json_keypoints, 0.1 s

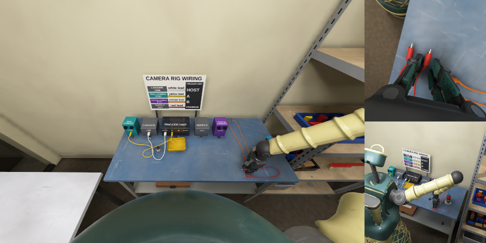R 458 -421 19, 0 -1 -100, 99 10 0, 25. Base. Camera 131 -1 780, 70 0 -72, 0 -100 0
{"arm": {"points": [458.4, -419.5, 138.5, 435.8, -423.2, 18.6, 481.1, -418.6, 18.5]}, "base": [0.0, 0.0, 0.000]}

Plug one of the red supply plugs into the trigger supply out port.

{"arm": {"points": [457.6, -418.0, 137.1, 439.9, -422.0, 17.2, 475.2, -418.7, 17.1]}}
